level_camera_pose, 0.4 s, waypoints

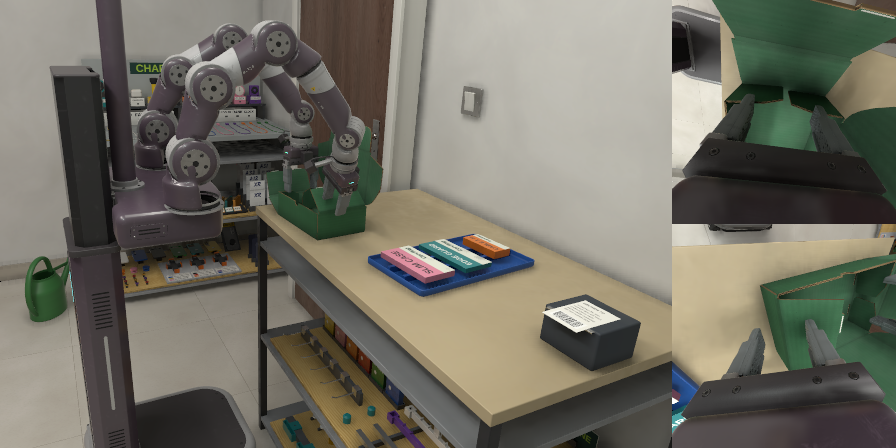R 15 440 1388, -13 91 40, -52 -41 75, 56. L -87 461 1610, 1 100 1, 86 -1 52, 77. Base. Camera 544, 1 34 94, 100 -4 0
R504610597487591540448459575056 L478615653501600501586499552077 B500500500

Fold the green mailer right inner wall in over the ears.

R501618603491593535447466578053 L479618653500600500586500551078
